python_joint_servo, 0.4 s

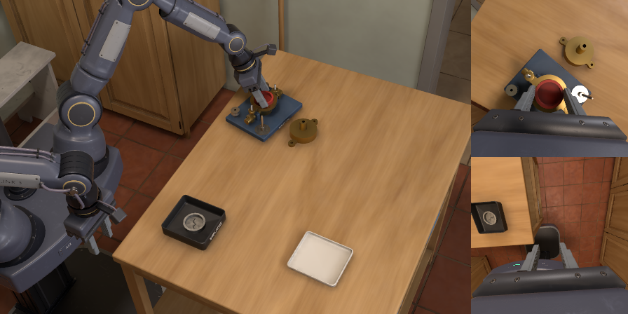R joints -22 10 4 108 -20 71 34, 364 -129 238, 0 0 -100, 0 -100 0, 40. L joints 45 24 -5 94 0 27 -30, 409 580 79, 35 14 -93, 39 -92 0, 57. Torso joints 509. Base. Camera 1070 -698 1408, -35 57 -74, 89 46 -6
right.servo_j([-0.382, 0.178, 0.069, 1.890, -0.345, 1.246, 0.589])
right.gripper.move(0.040)
left.servo_j([0.782, 0.413, -0.092, 1.649, 0.004, 0.473, -0.520])
left.gripper.move(0.057)
torso.move(0.509)
base.move(0.000, 0.000, 0.000)

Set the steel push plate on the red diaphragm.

left.servo_j([0.778, 0.404, -0.094, 1.646, 0.002, 0.485, -0.516])
left.gripper.move(0.068)
